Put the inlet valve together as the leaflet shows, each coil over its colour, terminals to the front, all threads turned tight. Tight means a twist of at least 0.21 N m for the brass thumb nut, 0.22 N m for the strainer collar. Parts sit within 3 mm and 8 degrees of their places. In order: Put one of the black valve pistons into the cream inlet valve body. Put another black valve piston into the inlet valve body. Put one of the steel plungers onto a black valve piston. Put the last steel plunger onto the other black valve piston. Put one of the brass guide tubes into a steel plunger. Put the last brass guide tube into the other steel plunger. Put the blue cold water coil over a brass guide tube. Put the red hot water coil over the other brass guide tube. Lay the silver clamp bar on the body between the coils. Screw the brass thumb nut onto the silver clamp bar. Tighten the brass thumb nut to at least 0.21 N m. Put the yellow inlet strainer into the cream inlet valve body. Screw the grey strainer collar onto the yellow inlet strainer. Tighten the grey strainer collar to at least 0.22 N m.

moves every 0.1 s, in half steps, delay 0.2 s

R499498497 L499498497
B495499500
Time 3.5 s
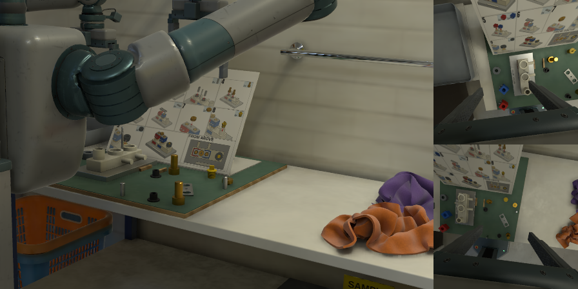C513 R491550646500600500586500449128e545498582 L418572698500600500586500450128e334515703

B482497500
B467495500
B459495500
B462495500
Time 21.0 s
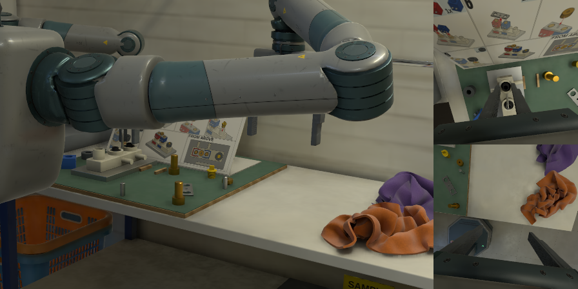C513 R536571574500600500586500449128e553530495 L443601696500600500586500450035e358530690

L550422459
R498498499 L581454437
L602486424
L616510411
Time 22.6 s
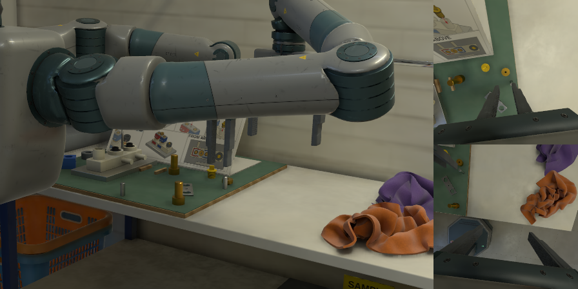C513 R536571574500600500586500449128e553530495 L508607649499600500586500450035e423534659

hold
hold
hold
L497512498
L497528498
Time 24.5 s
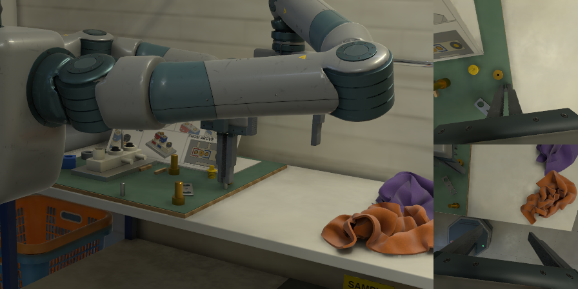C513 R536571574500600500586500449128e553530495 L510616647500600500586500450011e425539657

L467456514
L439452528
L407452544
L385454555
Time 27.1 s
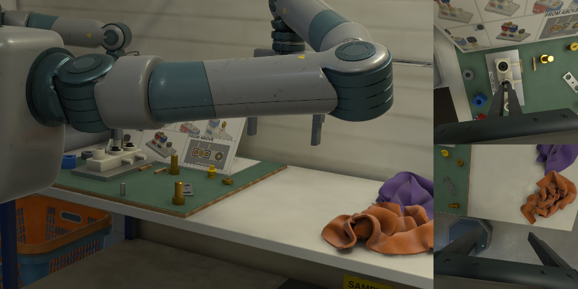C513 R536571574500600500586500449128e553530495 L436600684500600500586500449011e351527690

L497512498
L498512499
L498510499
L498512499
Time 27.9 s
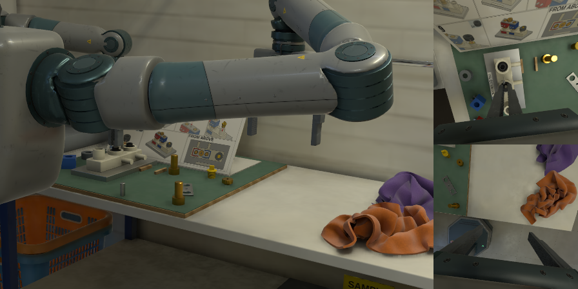C513 R536571574500600500586500449128e553530495 L436604683500600500586500450011e351529690

hold
hold
L498500499500500500513
hold
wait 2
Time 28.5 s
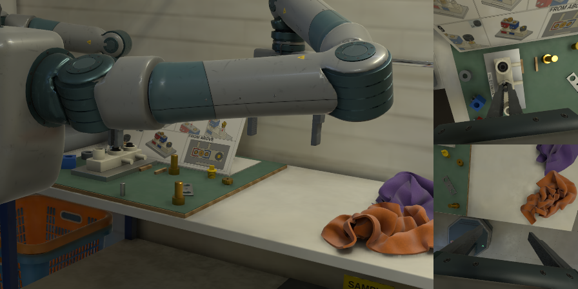C513 R536571574500600500586500449128e553530495 L436604684500600500586500449024e351530690

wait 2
L497482498
L497466498500500500511
L499444490
L504436477
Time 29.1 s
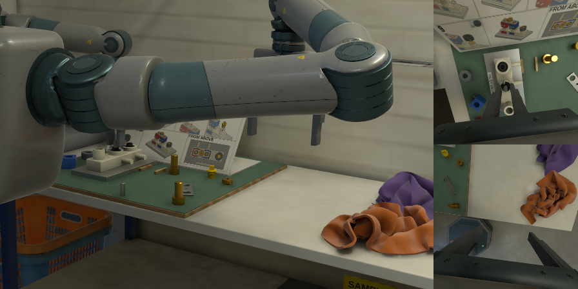C513 R536571574500600500586500449128e553530495 L436602684500600500586500449035e351528690

L510448446
L518472414
L524502383e551488494
L530520365e566494493
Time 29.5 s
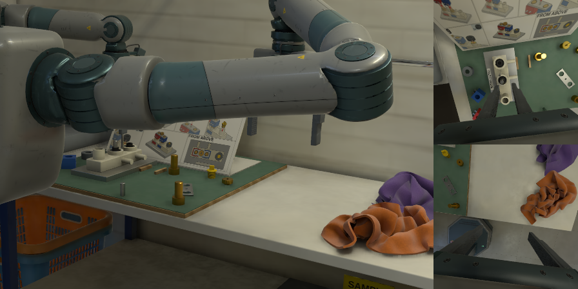C513 R536571574500600500586500449128e553530495 L438593676500600500586500450035e354523689

L529534358e579498489
L528540355
L527542357
L527542362
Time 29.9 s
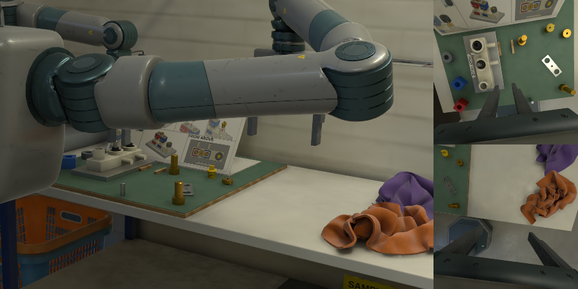C513 R536571574500600500586500449128e553530495 L443598652500600501586501450035e367522688

L523540380
L518538402
L511532435
L505526462
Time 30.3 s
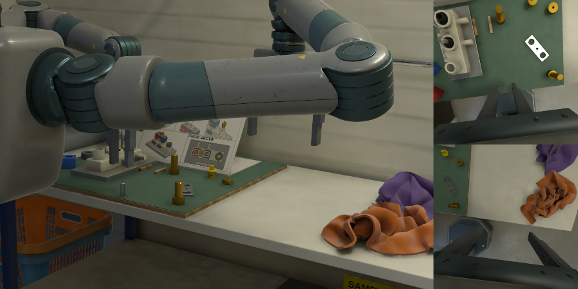C513 R536571574500600500586500449128e553530495 L448606629500600501586501450035e383525684

hold
hold
L498500499
hold
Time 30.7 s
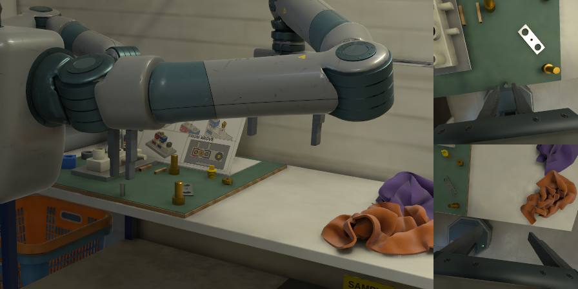C513 R536571574500600500586500449128e553530495 L449609626500600500586500449035e387528682

hold
L498512499
L498528499
L497536498
L498534499
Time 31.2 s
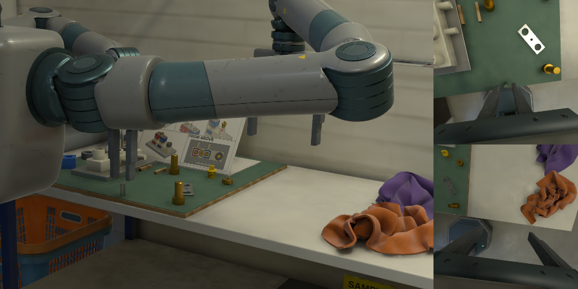C513 R536571574500600500586500449128e553530495 L449611626500600500586500449035e387529683

L497522498
hold
hold
L497498501
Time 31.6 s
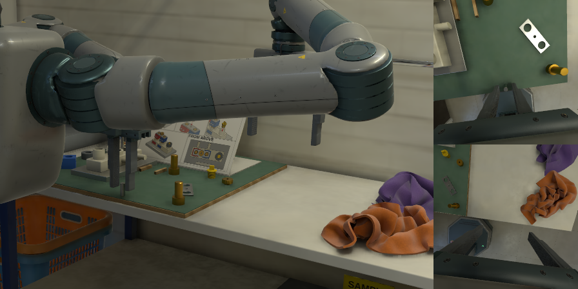C513 R536571574500600500586500449128e553530495 L448616626500600500586500449035e388533683

hold
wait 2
L500498500
L499498502500500500465
L499498502e500494500
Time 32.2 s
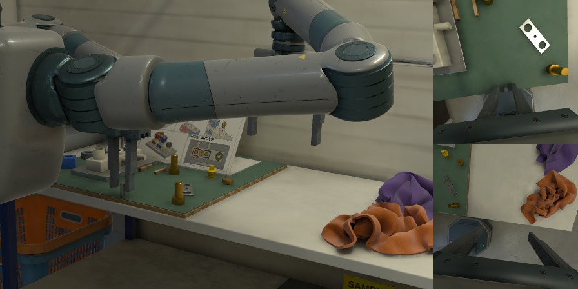C513 R536571574500600500586500449128e553530495 L448616626500600500586500449035e388533683

hold
hold
hold
hold
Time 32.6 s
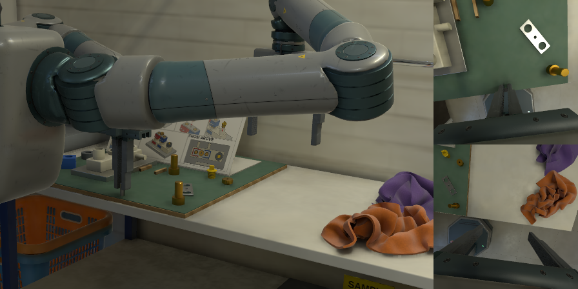C513 R536571574500600500586500449128e553530495 L449616626500600500586500449011e388532683

L498484499
L497468501
L497442510
L495422525
L494414561
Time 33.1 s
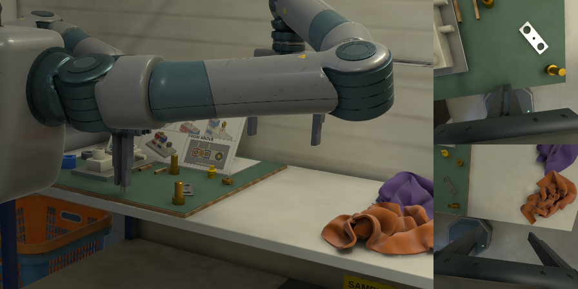C513 R536571574500600500586500449128e553530495 L449611627500600500586500449011e387529683

L489416593
L488426619
L487436630e422476516
L488444636e429480513
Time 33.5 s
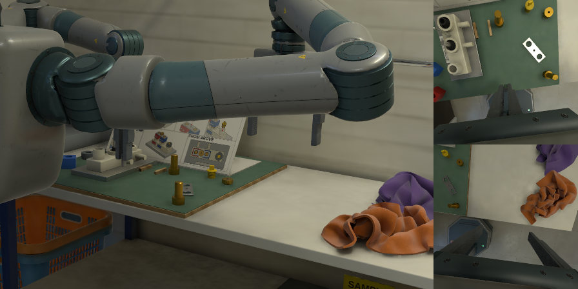C513 R536571574500600500586500449128e553530495 L448597640500600500586500449011e376522685

L486450639
L485454641
L484460643
L484468643
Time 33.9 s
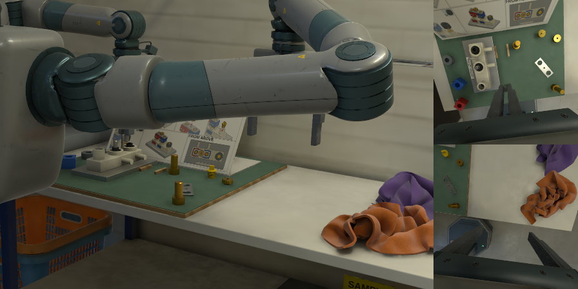C513 R536571574500600500586500449128e553530495 L446588664500600499586500449011e364519687

L486482639
L488508619
L491536594e497526505
L494562561e499534506
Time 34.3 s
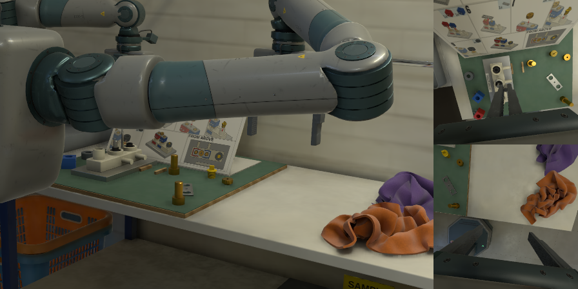C513 R536571574500600500586500449128e553530495 L444585690500600499586500449011e359521688

L496572532e499538506
L498562512e502534505
L496544503
L498520499
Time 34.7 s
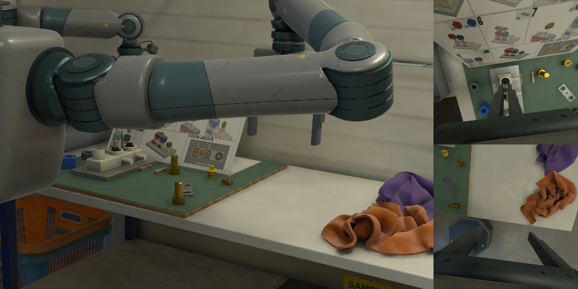C513 R536571574500600500586500449128e553530495 L443596696499600500586500449011e359527690

hold
hold
L498500499
hold
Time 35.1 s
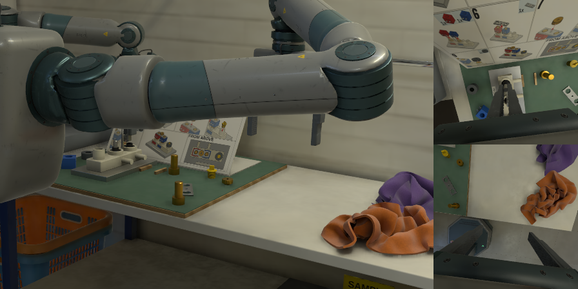C513 R536571574500600500586500449128e553530495 L443599696500600500586500449011e359528690

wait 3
L498502499
L498504499
L498508499
L498510499
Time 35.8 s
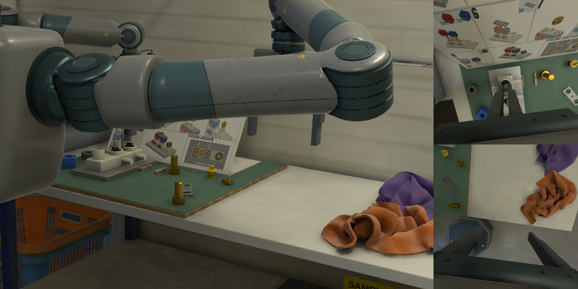C513 R536571574500600500586500449128e553530495 L443599696500600500586500449011e359528690

L497512498
L497512498
L496510500
L497510501
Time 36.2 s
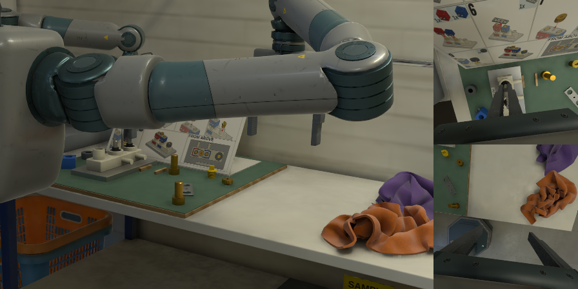C513 R536571574500600500586500449128e553530495 L443602696500600500586500449011e359530690

L497512501
L498510499
hold
hold
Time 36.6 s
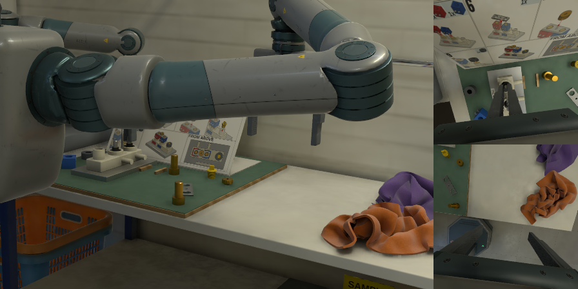C513 R536571574500600500586500449128e553530495 L443604696500600500586500449011e359531690

hold
L498498499500500500513
hold
hold
hold
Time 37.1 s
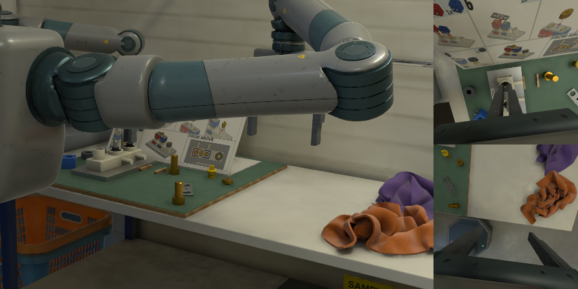C513 R536571574500600500586500449128e553530495 L443604696500600500586500449024e359531690

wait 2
L496482500
L498462499501500498519
L509434491
L527418481
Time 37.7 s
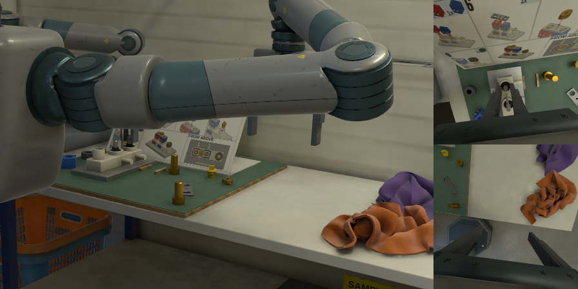C513 R536571574500600500586500449128e553530495 L443600696500600500586500450040e359530690

L560430462
L589464447
L612510434e618500474
L618544433
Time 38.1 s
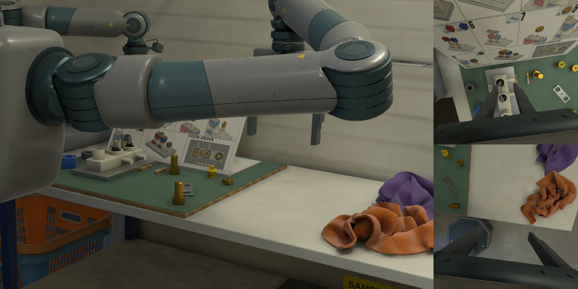C513 R536571574500600500586500449128e553530495 L452590691500600500586500449043e367524688

L605562439
L584562448
L554550464
L532536479
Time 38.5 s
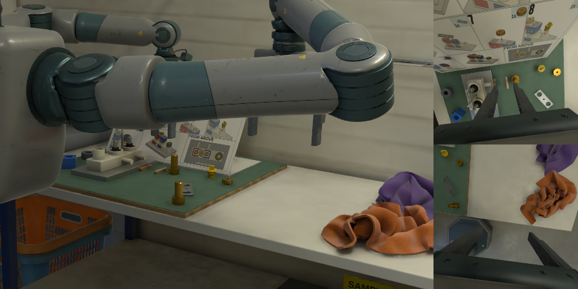C513 R536571574500600500586500449128e553530495 L472601680499600500586501450043e386528683

L514518492
hold
hold
hold
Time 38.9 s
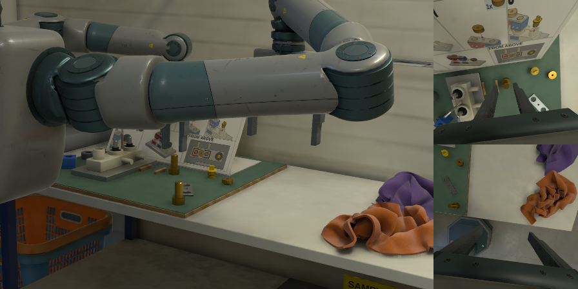C513 R536571574500600500586500449128e553530495 L476604678500600500586500449043e391531681

L498508499
L498520499
L499532497
L499538497
L497534496
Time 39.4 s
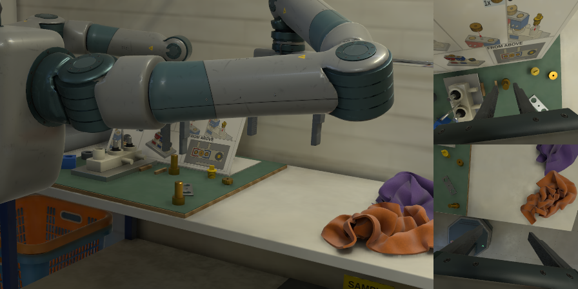C513 R536571574500600500586500449128e553530495 L476608678500600500586500449043e391533682

L497526498
L498514499
hold
hold
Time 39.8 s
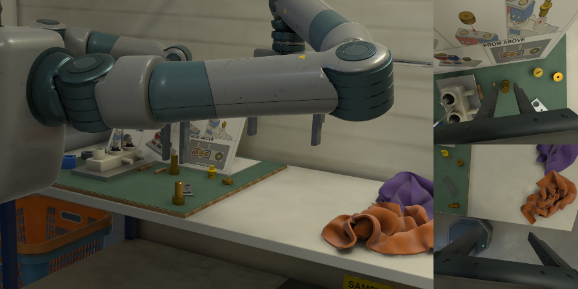C513 R536571574500600500586500449128e553530495 L476613678500600500586500450043e391536682

hold
L497498498500500500460
L497498498500500500460
L498498499500500500460
L498498499500500500482
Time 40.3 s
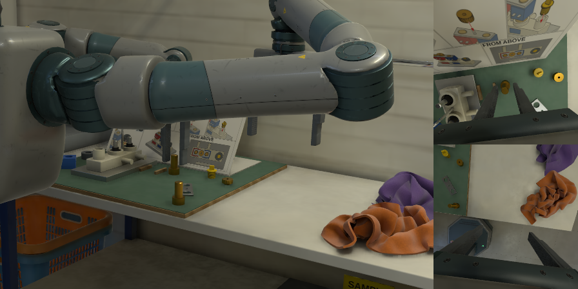C513 R536571574500600500586500449128e553530495 L476613677500600500586500450018e391536682

hold
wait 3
L497484501
L495466502
L481440510
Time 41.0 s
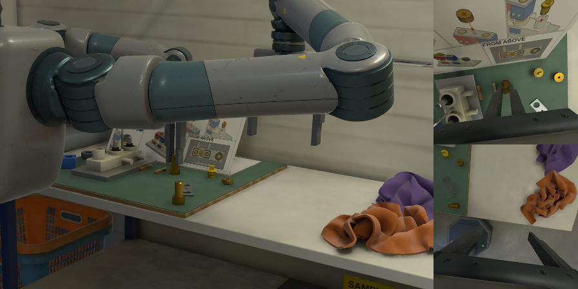C513 R536571574500600500586500449128e553530495 L476612677500600500586500449018e391536682

L459420520
L428412538
L404416552
L388428561e394460526
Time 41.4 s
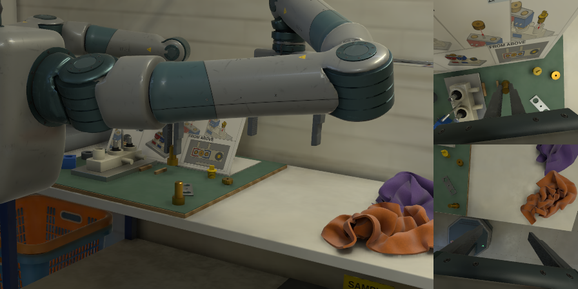C513 R536571574500600500586500449128e553530495 L472603680500600501586500449018e385529684

L384442564e392468522
L393462557e403482517
L409480548e421498513
L439500532499500502500e449506508
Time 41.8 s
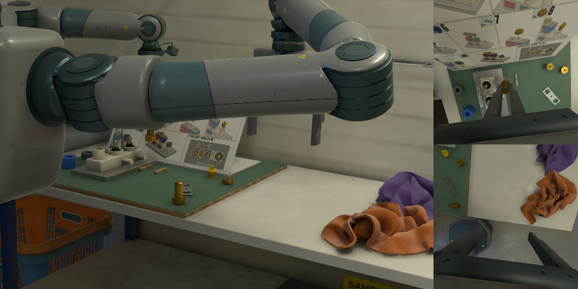C513 R536571574500600500586500449128e553530495 L454591690501600500586500450018e366523688

L462508518
L483510506
L492504502
hold
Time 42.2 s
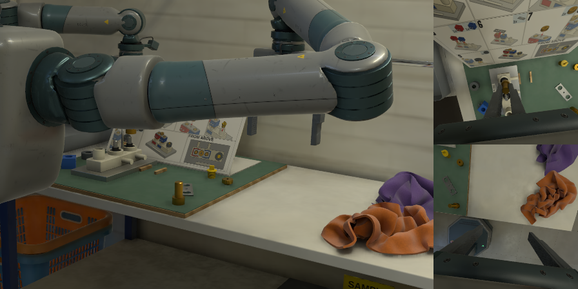C513 R536571574500600500586500449128e553530495 L443591696500600500586500449018e358524689

hold
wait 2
L498500499
L498504499
L498508499
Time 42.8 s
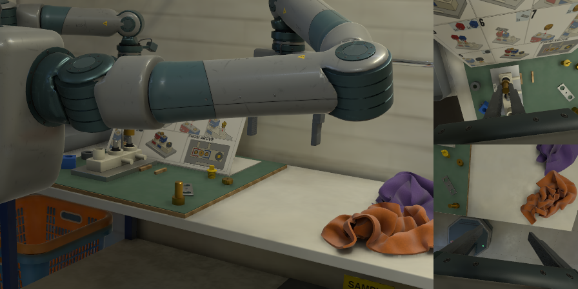C513 R536571574500600500586500449128e553530495 L443591696500600500586500450018e358524689

L498510499
L497510498
L497510498
L497510498
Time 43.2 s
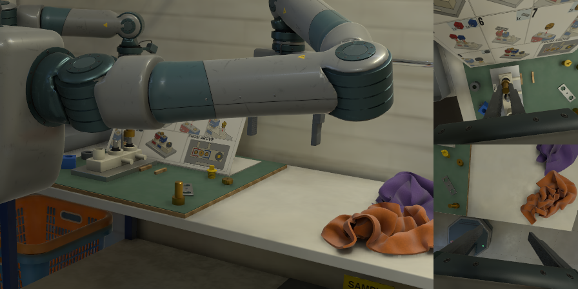C513 R536571574500600500586500449128e553530495 L443593696500600500586500450018e358525689

L498510499
L498510499
L498510499
L498510499
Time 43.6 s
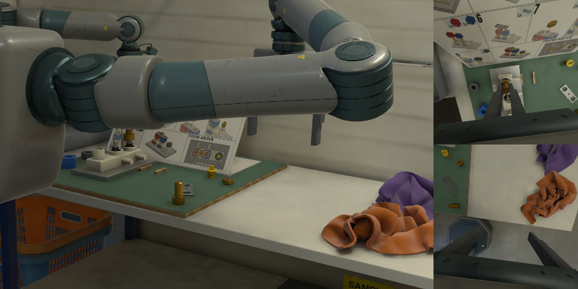C513 R536571574500600500586500449128e553530495 L443595696500600500586500450018e358527690

L497512501
L497512501
L497512501
L498510499
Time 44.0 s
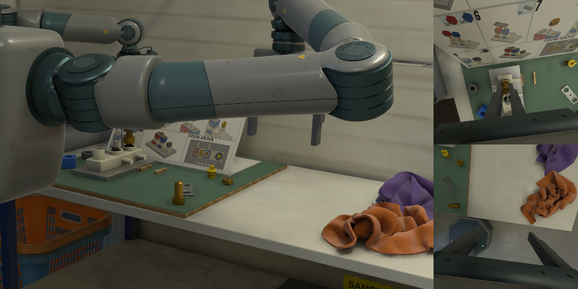C513 R536571574500600500586500449128e553530495 L443597696500600500586500450018e358528690

L497510498
L497510498
L497510498
L498506499
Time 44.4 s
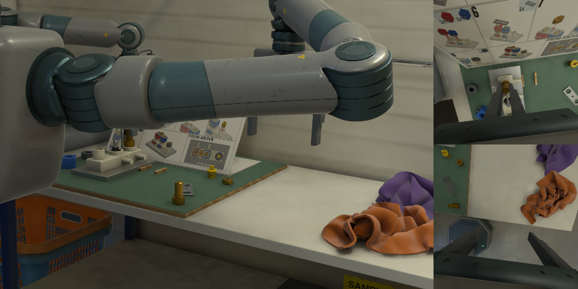C513 R536571574500600500586500449128e553530495 L443600696500600500586500450018e358529690

hold
hold
hold
L498500499500500500513
